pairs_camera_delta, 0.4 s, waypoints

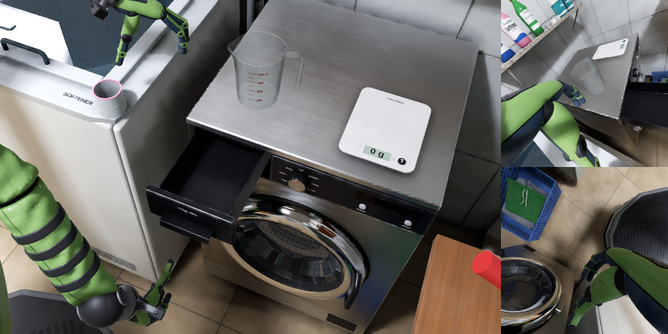R -183 247 1077, 34 -37 87, -20 87 45, 74, tips 15 -3 144, 23 86 143, 6 86 143. L -212 -241 1055, -2 60 80, -93 28 -24, 118, tips 15 27 141, 23 -110 144, 6 -110 144. Camera 1712, 2 -60 -80

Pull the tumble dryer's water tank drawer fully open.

R: position x=-1 y=+0 z=+2 rotation rx=-0.2 ry=-0.1 rz=+0.1 grip=+1 thumb thumb_x=+0 thumb_y=-1 thumb_z=+0 index index_x=+0 index_y=-1 index_z=+0 | L: position x=+0 y=+0 z=+0 rotation rx=+0.1 ry=+0.0 rz=+0.0
